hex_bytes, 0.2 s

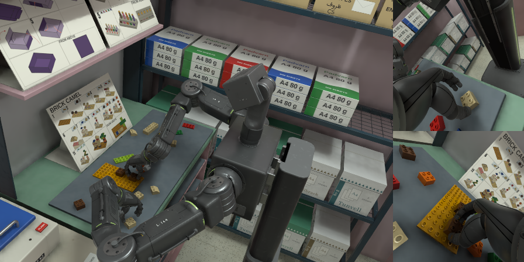R -122 981 1078, 0 100 0, -92 0 40, 26, tips 13 21 104, 20 60 105, 6 60 105, -8 36 47, -18 35 43. L -100 964 844, 0 100 0, -73 0 -68, 43, tips 13 -11 104, 20 -67 106, 5 -67 105, -8 -33 55, -18 -33 50. Base. Camera 1024, 8 56 83, 99 -14 0

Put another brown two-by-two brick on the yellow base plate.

8007FD845800800800DB5800800800800800800800800800800800800800800800800800800800800800778800800800800800800800800800800800800800800800800800800
